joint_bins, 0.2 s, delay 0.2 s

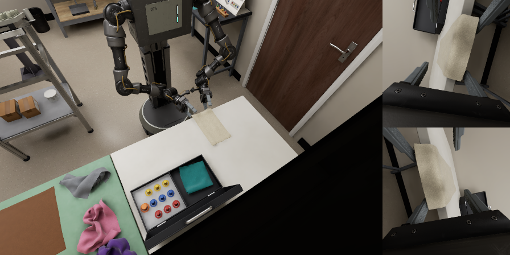R joints 27 18 -86 90 54 -26 -58, 559 -32 848, 94 31 -16, 17 0 98, 84. L joints 39 23 -108 92 67 -34 -47, 557 79 847, 94 -30 -17, -18 0 -98, 84. Torso joints 790. Base. Camera 1177 -446 1835, -46 30 -84, 49 87 5

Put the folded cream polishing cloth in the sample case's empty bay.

127 129 128 132 130 126 124 194 128 129 128 132 130 127 123 195 128 128 128 128
